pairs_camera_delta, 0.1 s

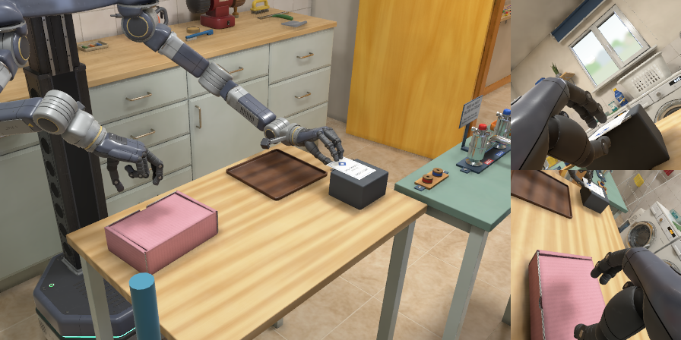R -266 27 1143, 13 85 51, 96 -24 16, 64, tips 15 7 124, 24 87 125, 6 86 125, -9 41 66, -21 39 59. L 222 -30 1424, 60 74 -30, -35 58 73, 17, tips 15 -30 124, 24 -61 125, 6 -62 125, -10 -40 67, -21 -39 59. Base. Camera 741, 1 -88 -48

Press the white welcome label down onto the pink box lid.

R: position x=+0 y=+0 z=+0 rotation rx=+0.1 ry=+0.0 rz=+0.0 thumb thumb_x=+0 thumb_y=+0 thumb_z=+0 index index_x=+0 index_y=+0 index_z=+0 middle middle_x=+0 middle_y=-1 middle_z=+0 ring ring_x=+0 ring_y=+0 ring_z=+0 little little_x=+0 little_y=+0 little_z=+0 | L: position x=+2 y=+2 z=-1 rotation rx=+0.0 ry=-0.1 rz=-0.1 grip=-7 thumb thumb_x=+0 thumb_y=-3 thumb_z=+0 index index_x=+0 index_y=+5 index_z=+0 middle middle_x=+0 middle_y=+4 middle_z=+0 ring ring_x=+0 ring_y=+0 ring_z=+0 little little_x=+0 little_y=+0 little_z=+0 | base forward=+0 left=+0 turn_left=+0.0
